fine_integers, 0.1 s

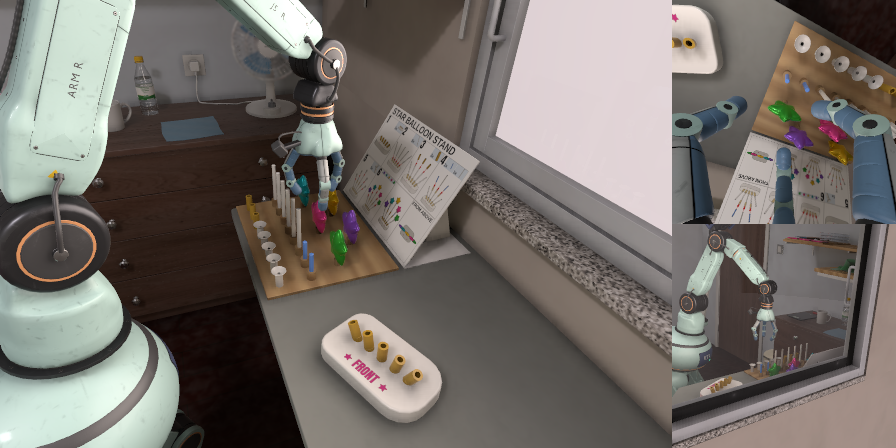R 413 -65 236, -1 -1 -100, 60 80 -1, 71, tips 0 -50 147, 35 20 147, -35 20 147. Base. Camera -148 -546 652, 66 51 -56, 62 -78 3
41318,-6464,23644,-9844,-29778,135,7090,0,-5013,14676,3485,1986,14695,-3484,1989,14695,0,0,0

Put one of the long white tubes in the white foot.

42688,-3508,22544,-12148,-28908,128,4972,0,-3913,14676,2385,1386,14695,-2384,1389,14695,-7,-1,0
